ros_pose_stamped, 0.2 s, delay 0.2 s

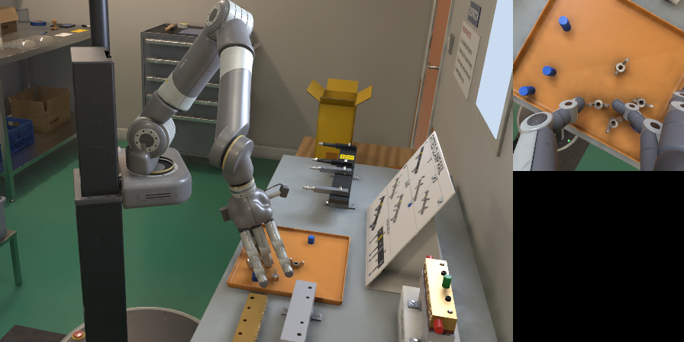R 264 -430 30, 32 -2 -95, -7 -100 0, 47, tips 0 -36 176, 30 123 159, 0 34 178, -30 122 159. Base. Camera -148 -1534 730, 30 87 -38, 95 -31 5
pose: {position: {x: 0.2643, y: -0.4304, z: 0.0302}, orientation: {x: 0.986, y: -0.034, z: 0.160, w: 0.006}}
gripper: {position: 0.0466}
thumb: {thumb_x: 0.0000, thumb_y: -0.0359, thumb_z: 0.1759}
index: {index_x: 0.0303, index_y: 0.1227, index_z: 0.1589}
middle: {middle_x: 0.0000, middle_y: 0.0340, middle_z: 0.1782}
ring: {ring_x: -0.0303, ring_y: 0.1224, ring_z: 0.1591}
base: {forward: 0.0000, left: 0.0000, turn_left: 0.000}

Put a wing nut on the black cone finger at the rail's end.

pose: {position: {x: 0.2647, y: -0.4296, z: 0.0300}, orientation: {x: 0.986, y: -0.034, z: 0.160, w: 0.007}}
gripper: {position: 0.0388}
thumb: {thumb_x: 0.0000, thumb_y: -0.0314, thumb_z: 0.1759}
index: {index_x: 0.0303, index_y: 0.1250, index_z: 0.1567}
middle: {middle_x: 0.0000, middle_y: 0.0295, middle_z: 0.1782}
ring: {ring_x: -0.0303, ring_y: 0.1245, ring_z: 0.1570}
base: {forward: 0.0001, left: 0.0000, turn_left: 0.000}
